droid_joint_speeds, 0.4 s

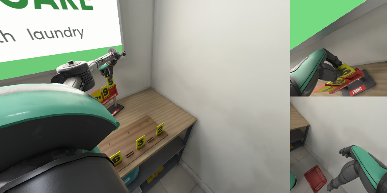R joints 72 108 -18 135 118 -89 30, 249 -292 579, 0 0 -100, 99 17 0, 96, tips 15 -12 123, 21 106 124, 4 106 125, -13 107 122, -28 104 102. L joints 72 72 -68 40 45 -78 78, 370 805 310, 1 4 -100, 28 -96 -3, 0, tips 15 -38 124, 24 -53 126, 6 -53 125, -9 -40 58, -21 -40 52. Torso joints 431. Base. Head 48 36. Camera 60 65 687, 54 60 -59, 74 -67 0

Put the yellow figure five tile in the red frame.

[-0.01, 0.00, 0.00, 0.00, 0.00, 0.00, 0.00, 0.00, 0.000, 0.000, 0.000, 0.000, 0.000, 0.000, 0.000, 0.000, 0.000, 0.000, 0.000, 0.000, 0.000, 0.000, 0.000, -0.06, -0.03, 0.00, -0.04, 0.02, 0.06, 0.03, 1.00, 0.000, 0.000, 0.000, 0.000, 0.000, 0.000, 0.000, 0.000, 0.000, 0.000, 0.000, 0.000, 0.000, 0.000, 0.000, 0.000, 0.000, 0.000, 0.000, 0.00, 0.00]
